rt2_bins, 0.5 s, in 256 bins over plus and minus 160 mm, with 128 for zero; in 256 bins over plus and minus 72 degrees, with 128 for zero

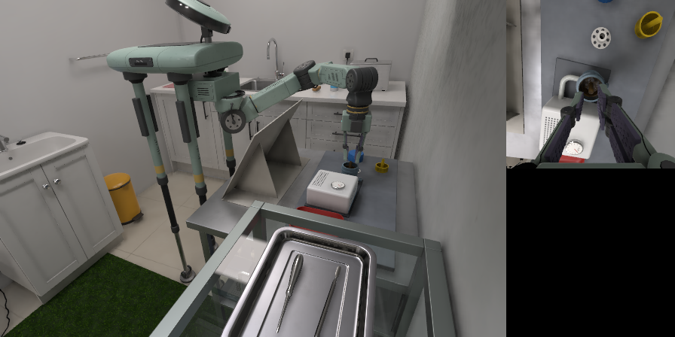R 741 -105 132, 0 0 -100, 99 15 0, 22. Base. Camera 816 -965 544, -41 78 -48, 90 43 -6

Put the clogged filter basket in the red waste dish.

0 128 128 114 128 128 128 213 128 128 128
